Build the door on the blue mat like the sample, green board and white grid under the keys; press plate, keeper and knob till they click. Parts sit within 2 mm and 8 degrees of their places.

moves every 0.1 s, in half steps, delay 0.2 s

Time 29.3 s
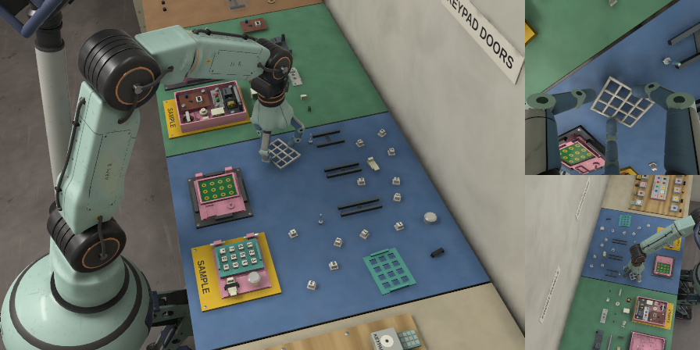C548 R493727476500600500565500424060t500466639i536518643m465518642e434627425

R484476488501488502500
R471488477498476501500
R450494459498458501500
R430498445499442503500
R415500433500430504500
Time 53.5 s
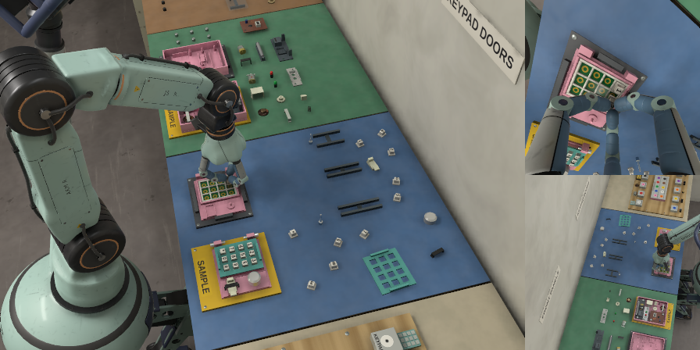C548 R467725450500600500597500522007t500488633i510506633m490506633e407619403

R500512500
R500506500
R500504500
hold
hold
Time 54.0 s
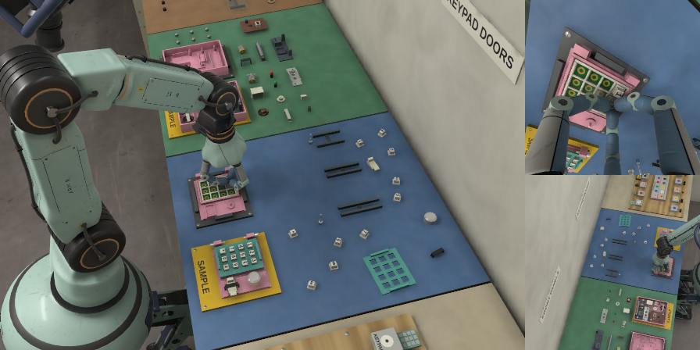C548 R467728450502600498597499522007t500488633i510506632m490506633e409619404

R500498500t500504497i495497497m506497496
Rt500501499i498499499m502499499
R500496500t500499500i501501500m499500500
R500494500t500496500i503502500m497502500
R500486500t500494500i505503500m495503500
R500480500t500494500i505503500m494504500
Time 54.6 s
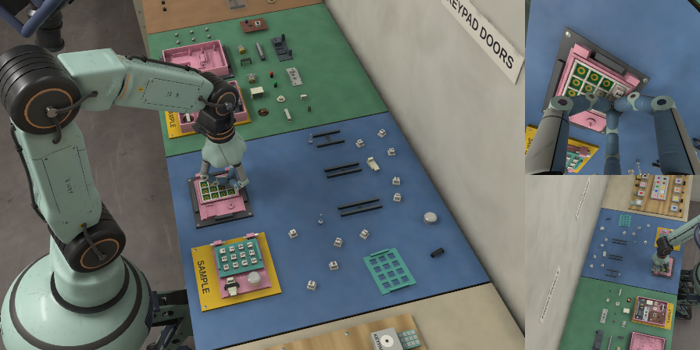C548 R467728450502600498597499522008t500488633i510506633m490506633e409619404

R500474500
R501472497
R510480485500504500500i501501500
R521490468500508500500
R539498442500514500500
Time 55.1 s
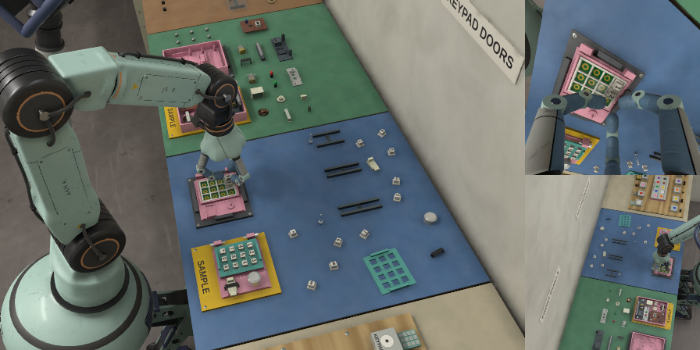C548 R467722450502600498597498522021t500481633i516509632m484509632e406619402

R554500420500518500500
R564500405500522500500
R568500396500524500500
R569500393500524500500
R569502390500524500500
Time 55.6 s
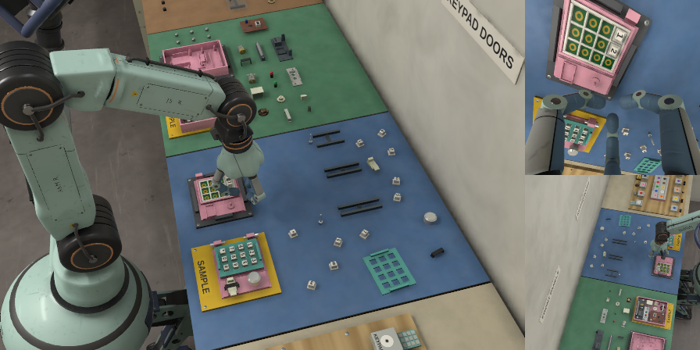C548 R478721432501600499600499508022t500481633i516509632m483510633e405618407

R570502392499524498500
R570500392497526499500
R566500397498524501500
R564502400500522500500
R553504418499518498500
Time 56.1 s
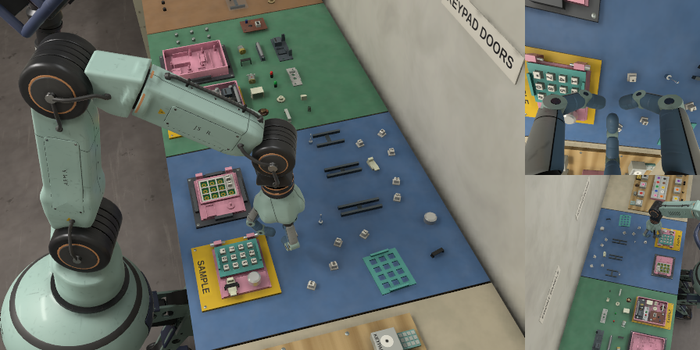C548 R497720404500600500599500485022t500481633i516509632m483510633e418621413

R539508442497514499500
R523520467497508499500
R509530488498504501500
R503530496
R500524500
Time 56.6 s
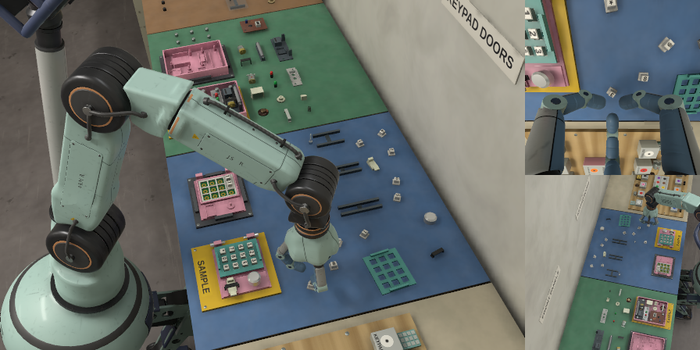C548 R509723385500600500596500471022t500481633i516509632m483510633e433625409

R500512500
hold
hold
R498508501499502498500
R498516501
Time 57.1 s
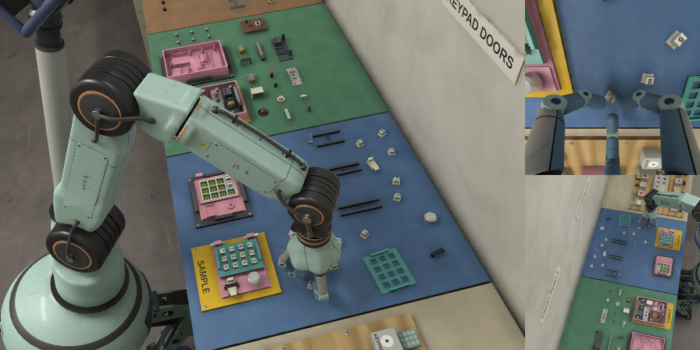C548 R509728384499600500595501470022t500481633i516509632m483510633e435626408

R498518501500502500500
R500514500
R500508500
hold
hold
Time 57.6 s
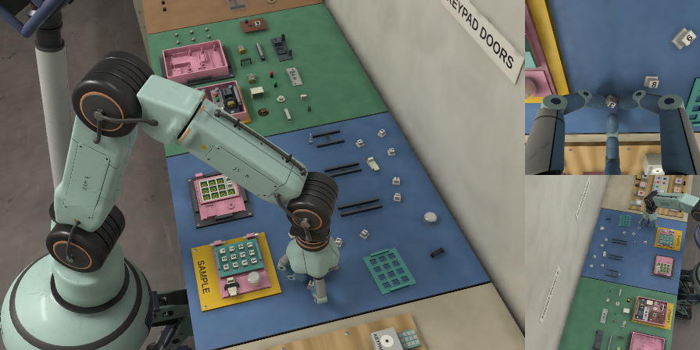C548 R509731384500600500595500469022t500481633i516509632m483510633e436626408

Rt500505500i496498500m504498500
R500502500
Rt500505500i496497500m504497500
Rt500504500i496497500m504497500
Rt500504500i496497500m504497500
Rt500504500i496498500m505498500
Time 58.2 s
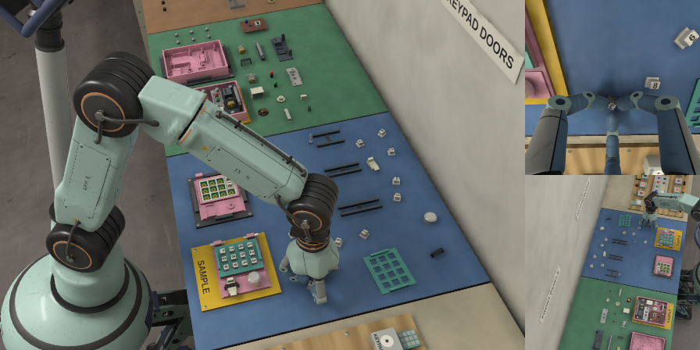C548 R509732384500600500595500469014t500486633i513508633m487508633e436626408

Rt500505500i495498500m505498500
Rt500501499i497499498m503499498
Rt500502497i494497495m506497495
Rt500504495i491495492m508495492
R500500500t500505496m508496493
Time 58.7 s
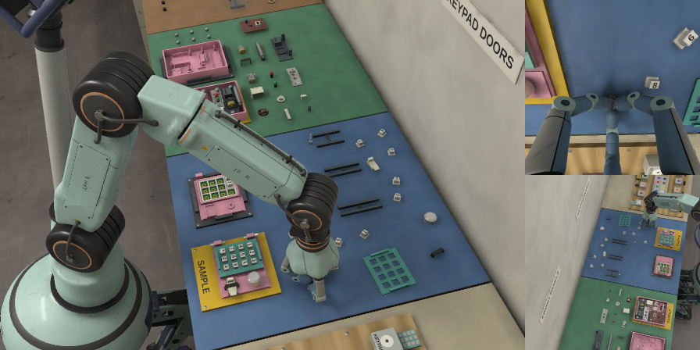C548 R509731384500600500595500469007t500490634i510506634m489506634e436626408

R500490500
R500478500i492496494
R498466501
R496460505500496500500
R487462518500482500500
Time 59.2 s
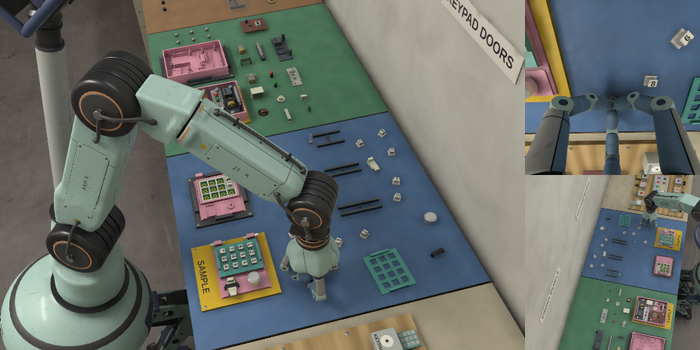C548 R509729384500600500595500469007t500489633i510505633m489505633e435626408

R478470535500466500500
R461482558500442500500
R448494575500424500500
R440498586500414500500
R437498592500408500500
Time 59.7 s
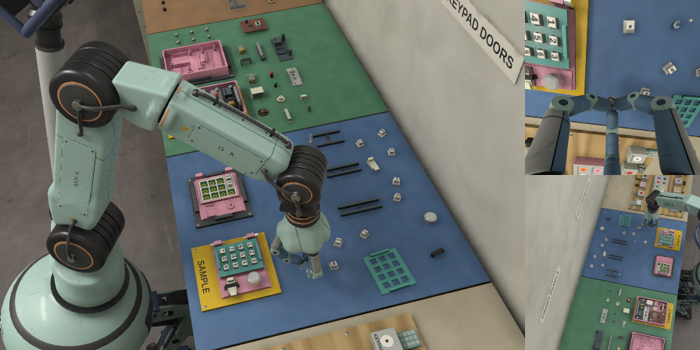C548 R504721392500600499600500495007t500489633i510505633m489506633e426623411

R436500595501406502500
R437500592501408502500
R437500592501408502500
R435500593501406502500
R435500593503406501500
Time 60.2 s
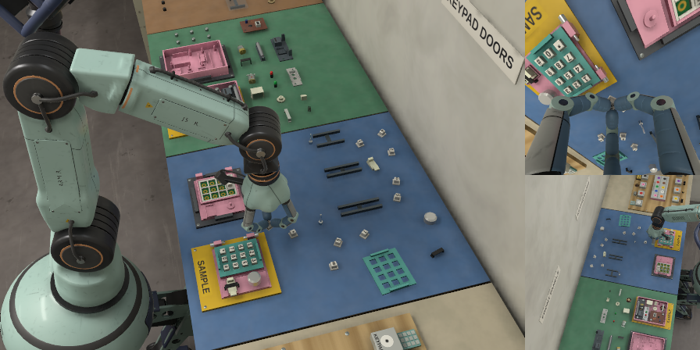C548 R487721416501600499570500571007t500489633i510505633m489506633e409619412

R439500591503410501500
R449500577501424502500
R461502558501442502500
R478508535503466501500t500505497i491496493
R489514518503484501500
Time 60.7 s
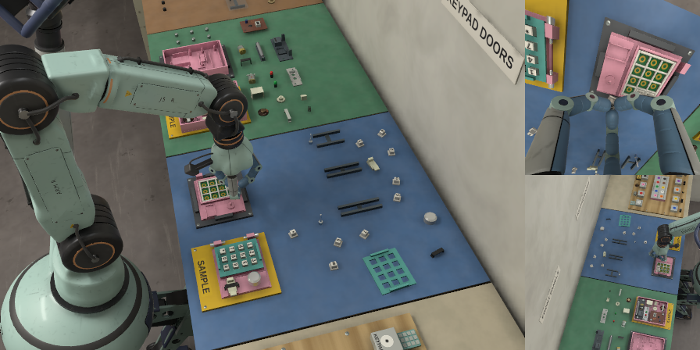C548 R471720440501600499494501600007t500489633i510505633m489506633e402618403

R497518506
R499518503
R500512500
hold
hold
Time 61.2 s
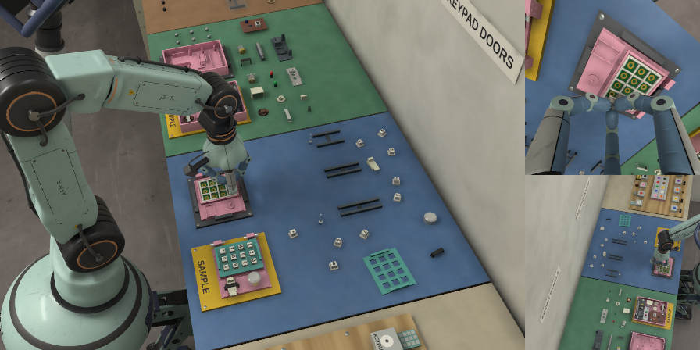C548 R468724445500600500478500597007t500489633i510505633m489506633e405619403

hold
R499508498502500499500
R499514498
R501514497502500499500
R502512499
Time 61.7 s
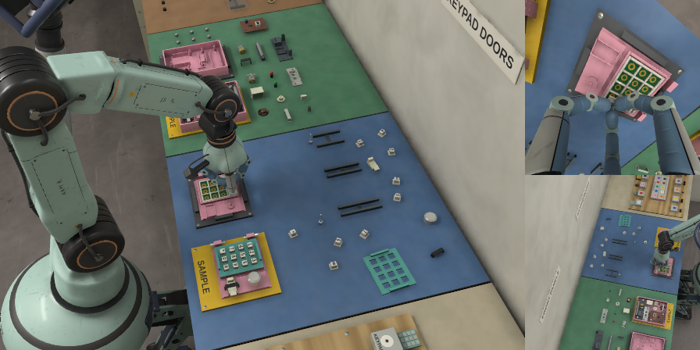C548 R468726445501600501478499597007t500489633i510505633m489506633e405619403

R500508500
hold
hold
Rt500503498i493497495m507498496
R500498500t500501499i497499498m502499498
R500496500t500499500i501501500m499501500
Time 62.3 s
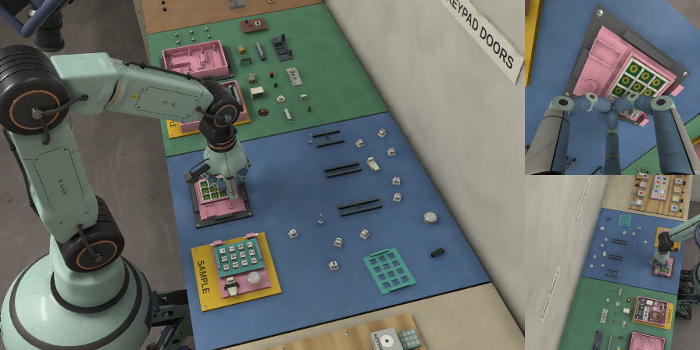C548 R468728445501600502478499597007t500489633i510505633m489506633e405619404

R500492500t500496500i503502500m497502500
R500486500t500494500i505503500m495503500
R500482500t500493500i506504500m495503500
R500474500t500496500
R504472503
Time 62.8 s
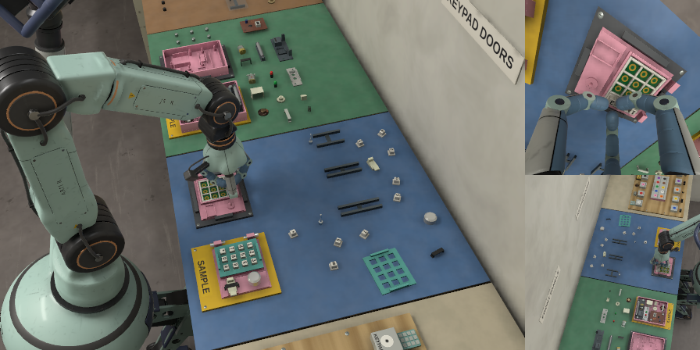C548 R468726445501600502478499597016t500484633i514507633m486508633e404619403

R518480508
R539490517501500497500
R569498533
R594500546501500497500
R615500555502500495500
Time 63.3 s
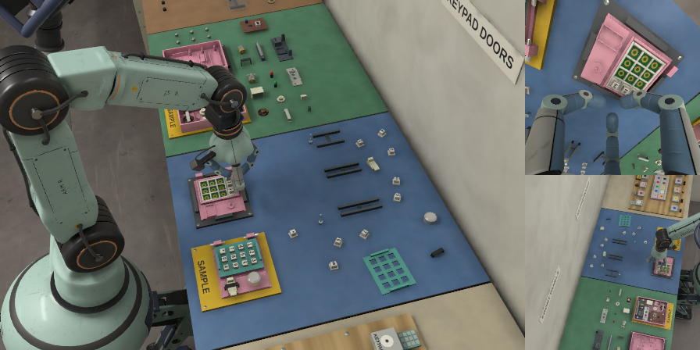C548 R474721448502600502478499597022t500481633i517510633m484509633e405619404

R623500557503500494500
R625500561503500494500
R626500562503500494500
R628500561503500494500
R627500560503500494500
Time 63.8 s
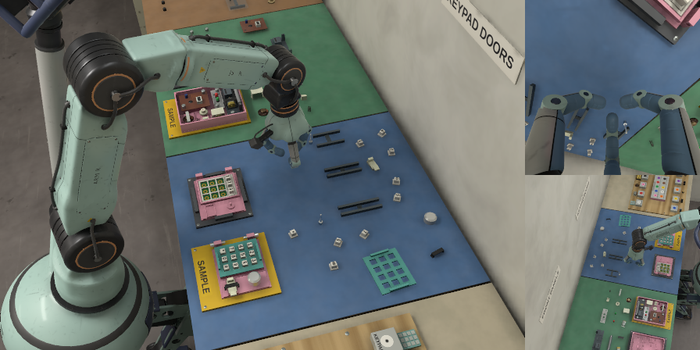C548 R505721463505600503478498597022t500481633i517510633m483509633e430624418

R627500560503500494500
R624500559502500492500
R623500560
R615500557503498494500
R595504548
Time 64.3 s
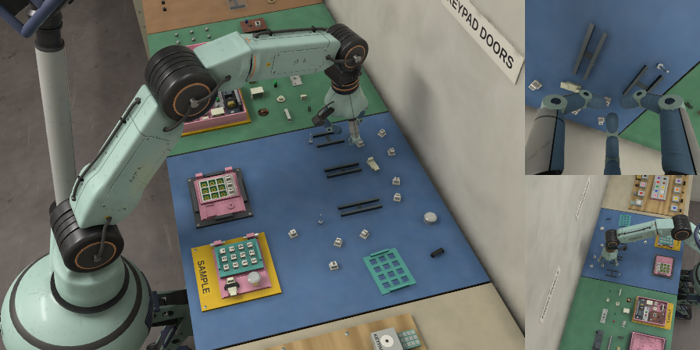C548 R540720478509599505477498597022t500481633i517510633m483509633e455642433

R570508534502500495500
R544518521
R519528510
R506528503
R501522502
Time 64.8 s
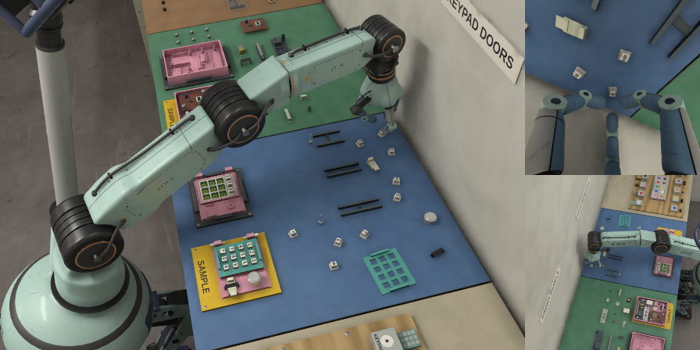C548 R559724488512599505477498597022t500481633i517510633m483509633e474671445

R501514502
hold
hold
R500508500502504499500
R500518500503508501500
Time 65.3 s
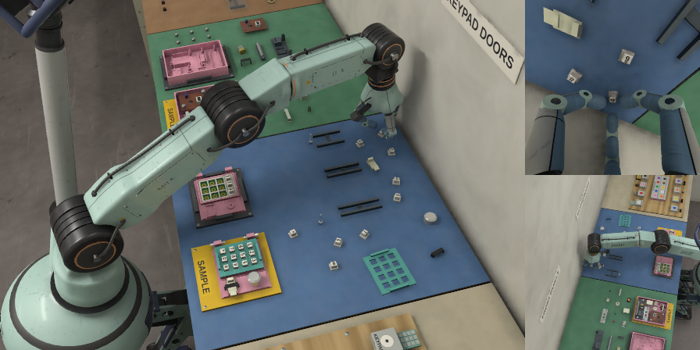C548 R559728488512599506477497597022t500481633i517510633m483509633e474671445

R500518500
R500514500500502500500
R500508500
R500504500
hold
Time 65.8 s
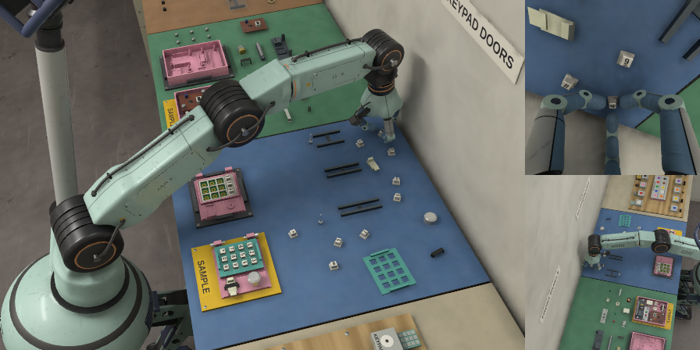C548 R559731488513599506481496598022t500481633i517510633m483509633e474671445

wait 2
Rt500506500i495497500m505498500
hold
Rt500505500i495497500m505498500
Rt500504500i495497499m505497499
Rt500504500i495497499m505497499
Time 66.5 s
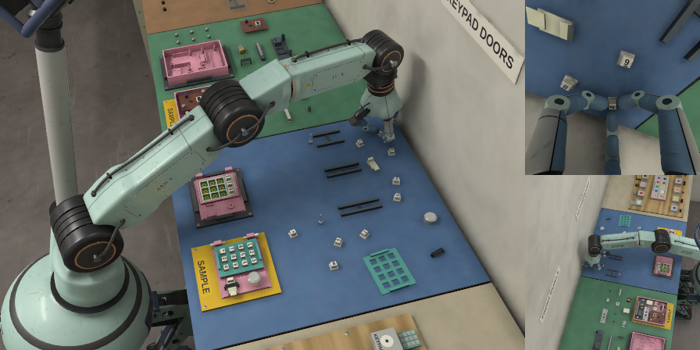C548 R560732488513599506481496598015t500486633i514508633m487508633e474671445

Rt500504500i495497500m504497500
Rt500500499i498499499m501499499
Rt500502497i496497496m504498496
Rt500505495i493496493m507496494
R500502500t500506496i493496494m507496495
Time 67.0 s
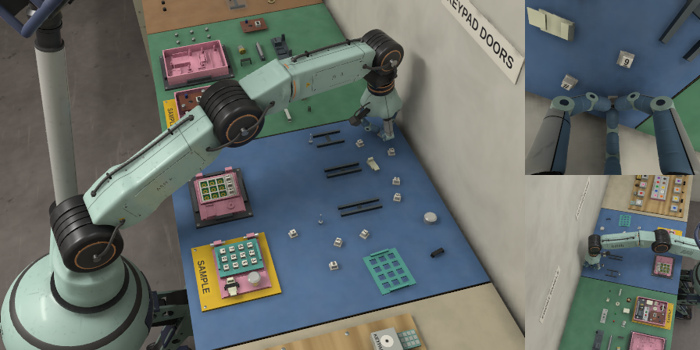C548 R559731488513599506481496598007t500489634i510506634m490506633e474670444

R500496500t500504498
R500484500t500502502i498500502m501499503
R500480500t500502502
Rt500503502i497499502m502499502
R500498500t500501499i498499499m501499499
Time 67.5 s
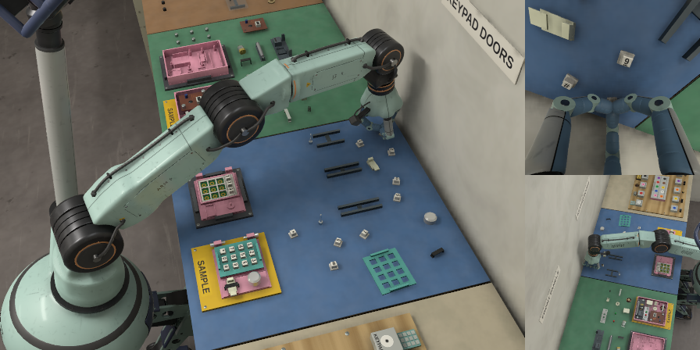C548 R560730488513599506481496598000t500492631i507504631m494504630e474671445

Rt500503497i496497496m504497497
R500496500t500500498i499499497m501499498
R500490500t500491501i508505500m492505500
R500490500500502500500t500483501i515509500m484509500
R497494499500504500500t500482500i516510500m483510500
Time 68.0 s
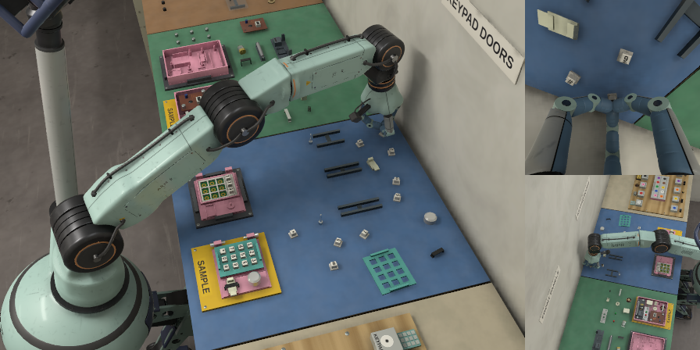C548 R560728488513599506481496598000t500491633i507504633m494504632e474671445

R491498496502516499500
R483500494504532500500
R475500491504544500500i502501500
R474500490506550499500
R480498493503540498500
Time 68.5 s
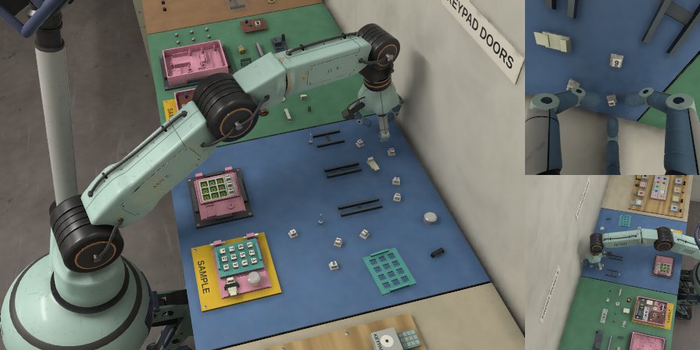C548 R557727487514599506498494600040t500472633i524514632m476514632e472665443

R488500495502522499500
R495506498502510499500
R499510498
R500508500
hold
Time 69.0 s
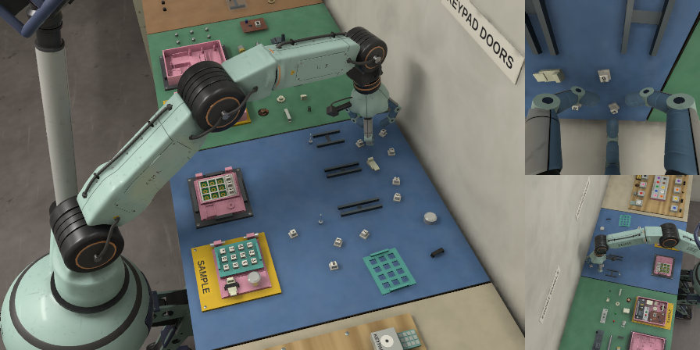C548 R553728486517598505523491597040t500472633i524514632m475514632e466657441

hold
R500490500t500504499i498499500m502499500
R500480500t500507499i496497500m504498500
R500470500t500506500
R502466499501504502500i496498500m504498500
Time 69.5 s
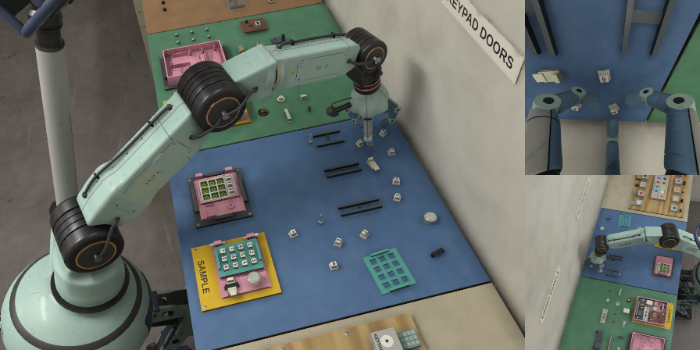C548 R553727486517598505523491597038t500474632i523514632m476514632e466657441

R505472502504516503500t500502500i496498500m504498500
R508484502506532503500t500502500m504498500
R513494507510556506500t500500499i497498499m502498499
R518498508515578506500t500508495i488493492m512493492
R521500509517586506500t500502499i495497498m504497498
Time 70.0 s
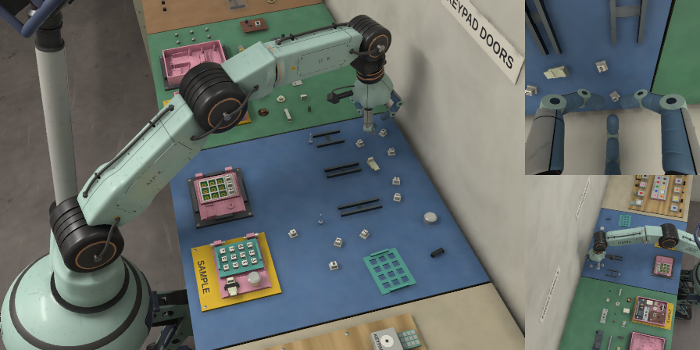C548 R554721486516599505540488591025t500480632i518510632m482511632e467658441

R519502510517588509500t500508496i489494493m511493493
R518504508513574507500t500497503i506503504m495503504
R513510507509554504500m494504505
R506518503506530503500
R504530503503514501500
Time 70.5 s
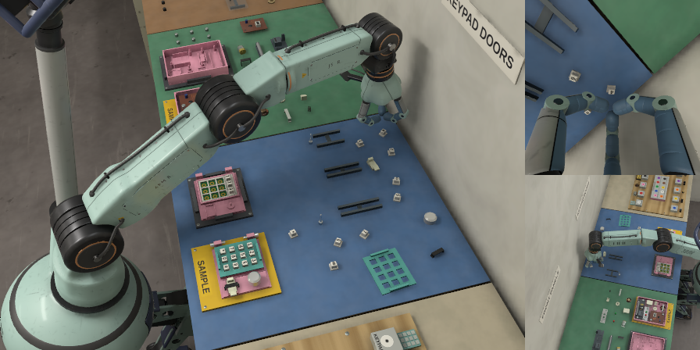C548 R559721488515599507591483538011t500484630i511506629m489506629e472667444

R503530501502504499500
R500522500
R499512498
hold
hold
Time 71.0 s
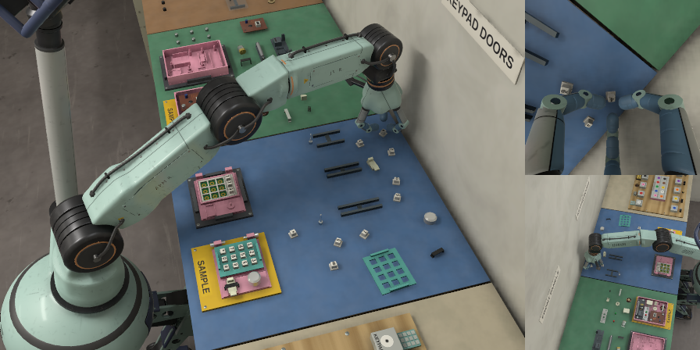C548 R560728489515598508594483528022t500481632i516509632m484510633e473668444

hold
R501508502
R502518503
R502518503
R501514502
R500508500
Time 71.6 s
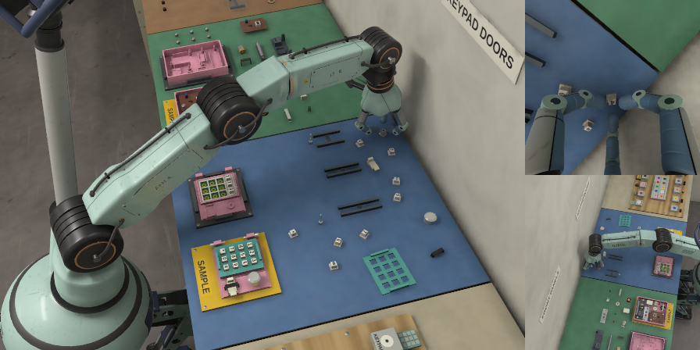C548 R560730489515599508594483529022t500481632i516509632m484510633e473668444

hold
hold
hold
Rt500505500i496498501m504497500
hold
R500502500t500505500i496498500m505497500
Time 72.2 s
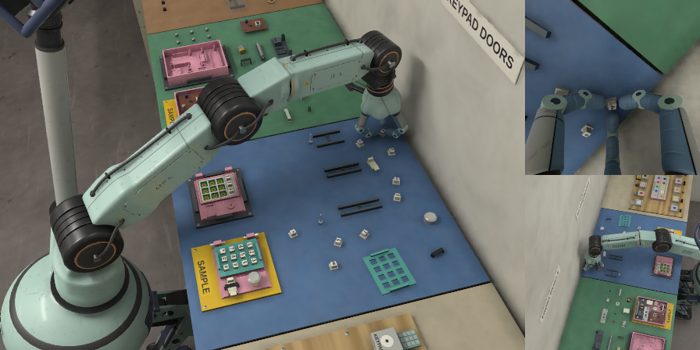C548 R560732489515598508594483529022t500481632i516509632m484510633e473669444

Rt500504500i495497500m505497500
Rt500504500i495497500m505498500
Rt500504500i495498500m505497500
Rt500500499i499499499m501499499
Rt500501498i496498496m504497496
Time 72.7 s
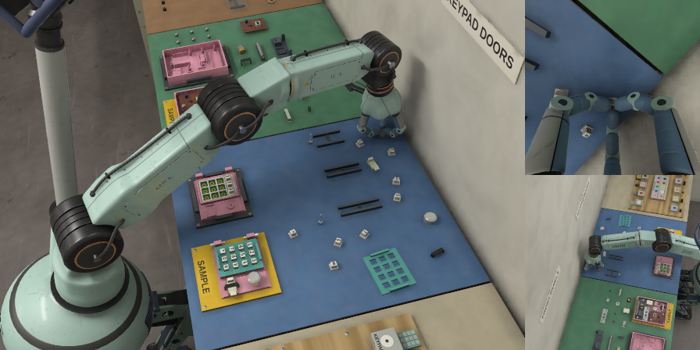C548 R560732489515598508594483529008t500488633i510506634m490506633e473669444

R500502500t500502497i495497495m505497495
Rt500503498i494497495
R500494500t500504498m506497496
R500486500t500505498i493496495m507496495
R499474498t500505497
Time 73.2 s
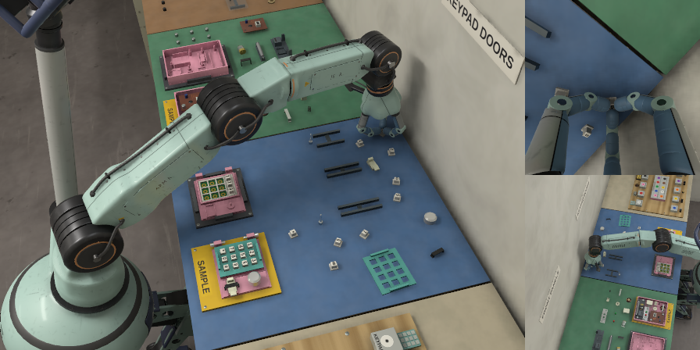C548 R560732489515599508594483529007t500488632i510506633m490505633e473669444

R497462499
R485456494498496501500
R465464487498490501500
R436474476497482502500
R405486466494474501500
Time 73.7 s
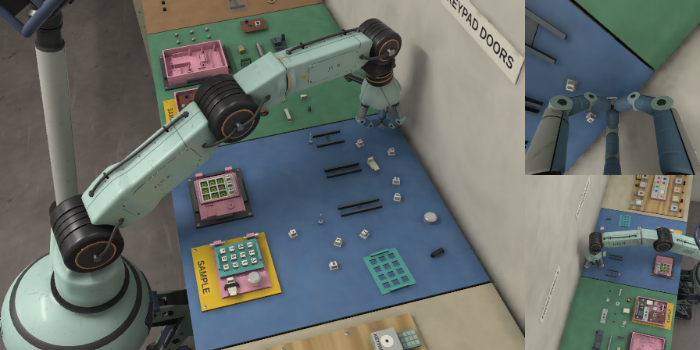C548 R558723488515599507594483531007t500488632i510506633m490505633e472667444

R383494458492468502500
R373498454491466505500
R371502453492464507500
R368502452492464507500i493495494
R368502452492464507500
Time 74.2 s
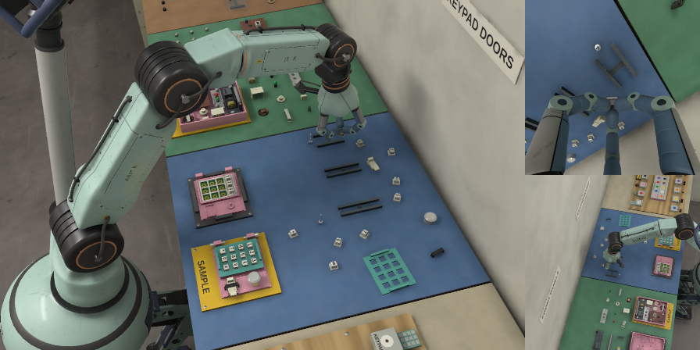C548 R530720478512599506582487556007t500488632i510506633m490505633e452639432

R369502454492462507500
R371502453492462507500
R370500451493464508500
R371500453493464508500
R372502455495464507500
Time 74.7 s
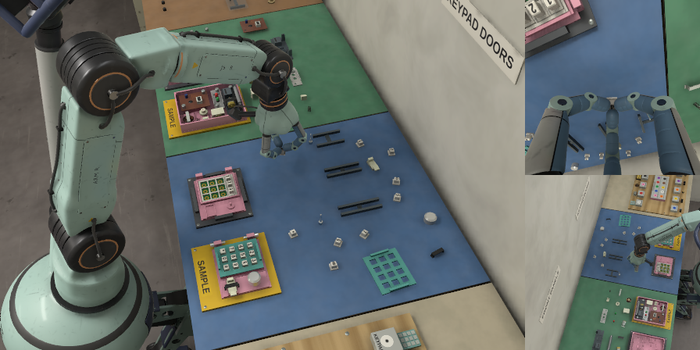C548 R494721465507600503558494581007t500488632i510506633m490505633e428624418

R385502459495468507500
R405500466495472507500
R435504479497480506500
R466512489
R488516495499496503500
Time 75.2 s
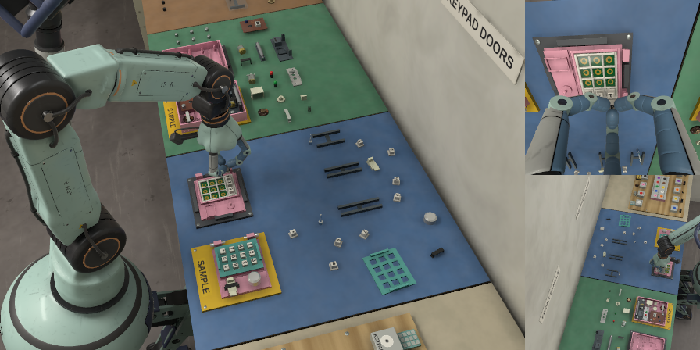C548 R464721454502600500532499595007t500488632i510506633m490505633e407619401

R497518499
R500516500
hold
hold
hold
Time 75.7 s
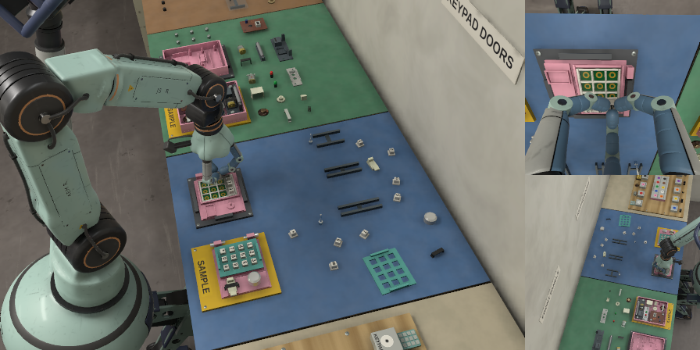C548 R461725454500600500529500596007t500488632i510506633m490505633e407619400

R500502500501504497500
R501504502502506495500
R501508502502504495500
R501512502501504497500
R500512500
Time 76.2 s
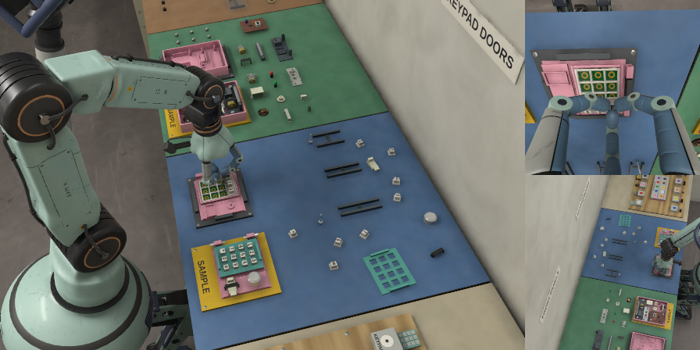C548 R461725454503600501532499595007t500488632i510506633m490505633e406619400

R502510499
R502506499
R500504500
hold
hold
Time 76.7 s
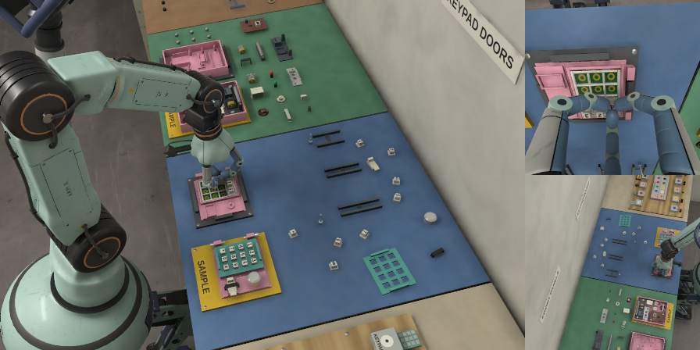C548 R461728454503600501533498594007t500487633i510505632m490505633e407619401

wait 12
Rt500506496i493495495m506495495
hold
hold
hold
hold
hold
hold
hold
hold
hold
Ri494495496m505496496
R500498500t500503498i497498498m502498498
R500494500t500499500i501500500m499500500
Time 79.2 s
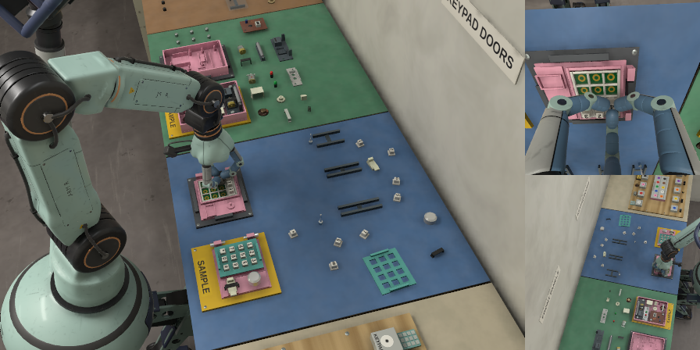C548 R461728454503600501533498594007t500487633i510505633m490505633e407619401

R500492500t500497500i502501500m498502500
R500488500t500495500i504503500m496503500
R500482500t500494500i506504500m494504500
R500474500t500496500
R504472500m497502500
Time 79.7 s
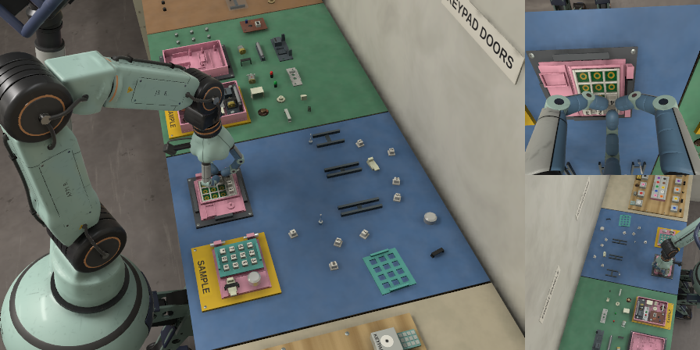C548 R461726454503600501533498594014t500484633i513507633m488507633e406619400

R521480497i501501500
R542490493
R574496489
R605500483
R624502481500498500500
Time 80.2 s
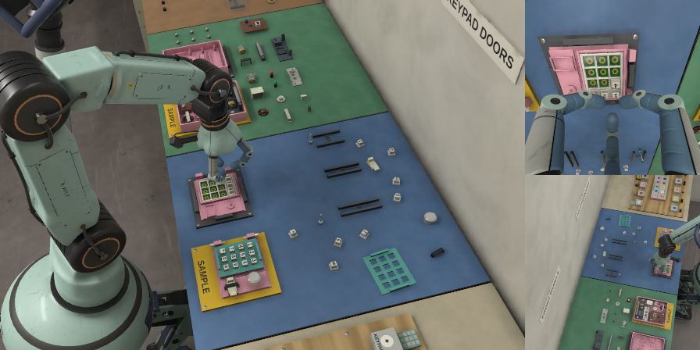C548 R468721453503600501533498594022t500481633i516509633m484509633e406619400

R632500479
R634500478497500499500
R636500477498500501500
R639500478
R637502479
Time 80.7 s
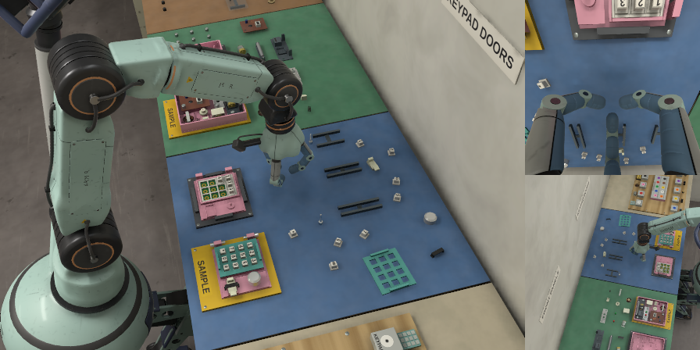C548 R502720447501600500532499595022t500481633i516509633m484509633e424622415

R637502479499498498500
R637500479
R632500479
R624502481499500498500
R605506483
